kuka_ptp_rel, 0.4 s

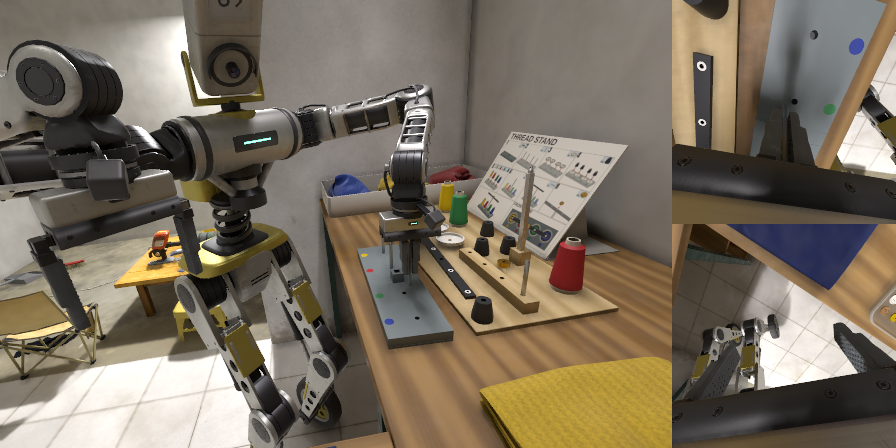R joints 146 84 -128 125 -75 102 -139, 310 -348 1037, 0 0 -100, 0 -100 0, 110. L joints 99 26 -113 101 -85 70 25, 425 85 879, 0 0 -100, -73 -68 0, 7. Torso joints 396. Base. Camera 681 -445 1208, -60 72 -35, 79 61 -9

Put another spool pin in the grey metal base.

R: PTP_REL {A1 -0.07, A2 0.15, A3 -0.06, A4 0.08, A5 -0.16, A6 -0.06, A7 -0.05}
L: PTP_REL {A1 0.75, A2 -1.11, A3 -1.11, A4 1.42, A5 -0.04, A6 -1.15, A7 2.07}
L: GRIP(0.0)
SET_torso({t1 0.9})
